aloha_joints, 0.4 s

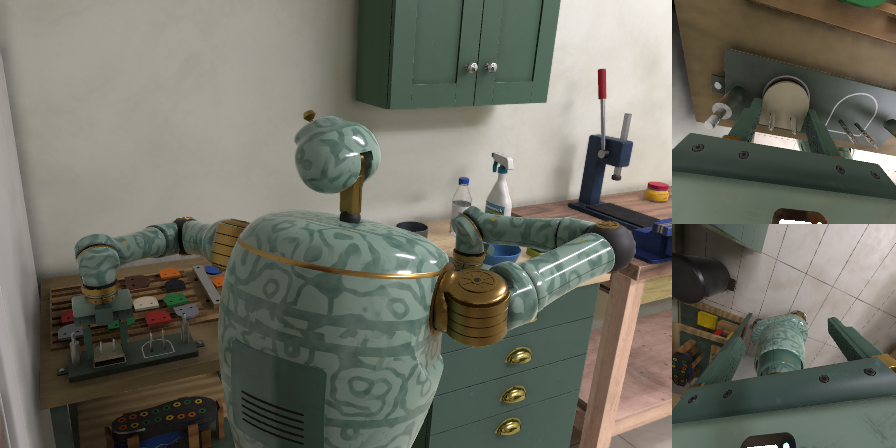R joints 114 37 -102 118 -113 98 -130, 432 -129 936, 0 0 -100, 0 -100 0, 110. L joints 77 56 109 135 -38 -125 -94, -57 481 899, -1 -1 -100, 81 -59 0, 56. Torso joints 251. Base. Camera -772 -454 1564, 83 46 -33, 49 -87 2
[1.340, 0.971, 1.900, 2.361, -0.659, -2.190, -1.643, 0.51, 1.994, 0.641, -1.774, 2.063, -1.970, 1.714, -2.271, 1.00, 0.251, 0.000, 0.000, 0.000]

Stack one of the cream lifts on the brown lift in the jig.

[1.316, 0.957, 1.939, 2.364, -0.633, -2.183, -1.641, 0.46, 1.994, 0.640, -1.774, 2.063, -1.970, 1.714, -2.270, 1.00, 0.251, 0.000, 0.000, 0.000]
